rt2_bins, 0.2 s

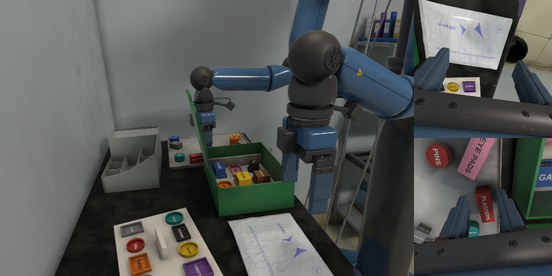R 461 -186 62, 0 1 -100, -11 99 1, 41. L 360 301 160, 2 1 -100, 0 100 1, 94. Base. Camera 581 717 432, -13 -93 -35, -99 16 -5

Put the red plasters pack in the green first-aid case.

0 127 129 117 126 127 128 143 128 128 128 128 128 128 0 128 128 128
